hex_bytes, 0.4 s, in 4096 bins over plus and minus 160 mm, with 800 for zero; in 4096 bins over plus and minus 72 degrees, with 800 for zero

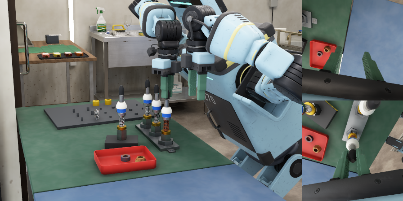R 55 345 1397, 0 100 -1, 61 1 80, 17. L 130 289 1179, 0 100 -1, 34 -1 -94, 46. Base. Camera 531, 0 25 97, 100 -1 0

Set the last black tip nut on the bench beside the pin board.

8047FA8017FD8012C2FFF80080080080080080095D800800800
